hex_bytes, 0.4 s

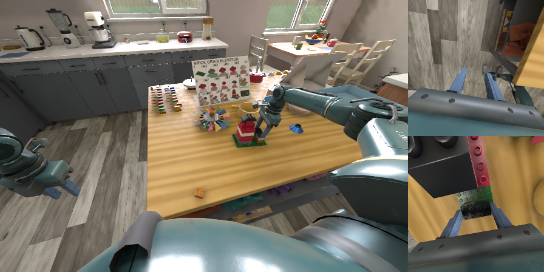R 291 476 537, -18 98 -2, -12 0 99, 63. L -409 407 182, -1 100 0, 98 1 18, 41. Base. Head -20 44. Camera 1338, 0 69 72, 100 0 0

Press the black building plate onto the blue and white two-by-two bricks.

7F88038898027E68018508008008008008008009F7800800800800800
